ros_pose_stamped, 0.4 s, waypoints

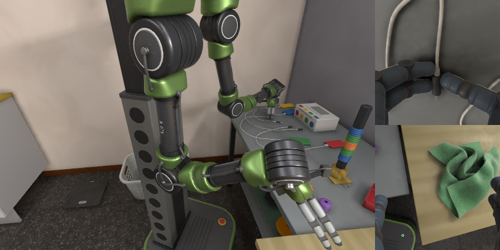R 447 -216 172, 55 1 -84, 33 -92 20, 126, tips 0 -75 146, 12 74 147, -12 74 147. L 322 628 0, 1 -6 -100, -13 99 -6, 6, tips 0 12 128, 12 -11 131, -12 -12 131. Base. Camera 297 -621 639, -35 79 -50, 92 38 -5
right_pose: {position: {x: 0.4469, y: -0.2158, z: 0.1722}, orientation: {x: 0.940, y: 0.190, z: 0.280, w: 0.051}}
right_gripper: {position: 0.1261}
right_thumb: {thumb_x: 0.0000, thumb_y: -0.0748, thumb_z: 0.1456}
right_index: {index_x: 0.0115, index_y: 0.0736, index_z: 0.1467}
right_middle: {middle_x: -0.0115, middle_y: 0.0736, middle_z: 0.1467}
left_pose: {position: {x: 0.3225, y: 0.6281, z: -0.0003}, orientation: {x: -0.063, y: 0.998, z: -0.028, w: 0.003}}
left_gripper: {position: 0.0063}
left_thumb: {thumb_x: 0.0000, thumb_y: 0.0118, thumb_z: 0.1280}
left_index: {index_x: 0.0115, index_y: -0.0110, index_z: 0.1312}
left_middle: {middle_x: -0.0115, middle_y: -0.0121, middle_z: 0.1313}
base: {forward: 0.0000, left: 0.0000, turn_left: 0.000}

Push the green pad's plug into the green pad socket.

right_pose: {position: {x: 0.4470, y: -0.2156, z: 0.1727}, orientation: {x: 0.939, y: 0.190, z: 0.281, w: 0.051}}
left_pose: {position: {x: 0.3215, y: 0.6256, z: -0.0058}, orientation: {x: -0.064, y: 0.997, z: -0.034, w: 0.002}}
left_gripper: {position: 0.0000}
left_thumb: {thumb_x: 0.0000, thumb_y: -0.0046, thumb_z: 0.1157}
left_index: {index_x: 0.0115, index_y: 0.0045, index_z: 0.1212}
left_middle: {middle_x: -0.0115, middle_y: 0.0037, middle_z: 0.1217}
base: {forward: -0.0002, left: -0.0001, turn_left: 0.000}
